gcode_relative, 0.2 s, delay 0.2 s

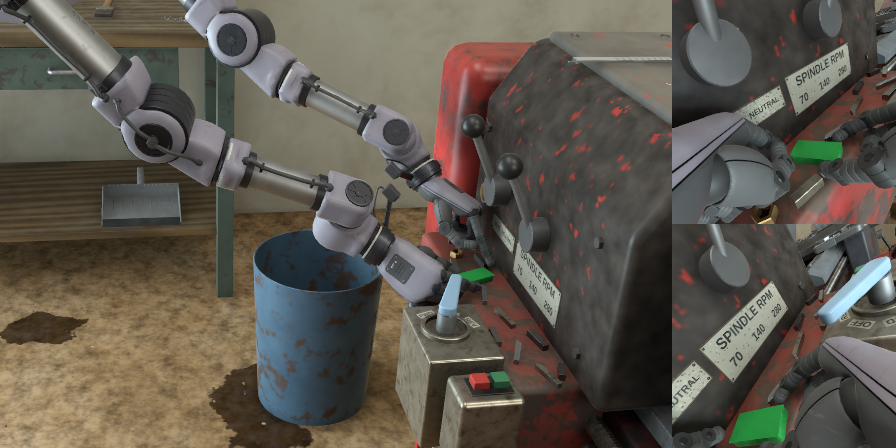R 714 -42 8, 72 53 -45, 53 -84 -13, 22, tips 15 20 124, 23 72 126, 5 44 74, -11 40 66, -27 38 60. L 702 31 10, 10 -36 -93, -97 18 -17, 0, tips 32 -78 95, 26 -107 124, 5 -40 64, -11 -37 59, -27 -36 55. Base. Camera 652 -1373 744, -10 89 -44, 99 14 6

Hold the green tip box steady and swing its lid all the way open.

T1 G91 G1 X0.0 Y0.0 Z0.0 A0.0 B0.0 C0.0 S0.0
T1 M100 (thumb) 0.1 -3.0 -0.2
T1 M100 (index) -0.5 -3.6 -0.7
T2 G91 G1 X-0.9 Y-1.3 Z-3.1 A-0.1 B0.0 C0.5 S0.0
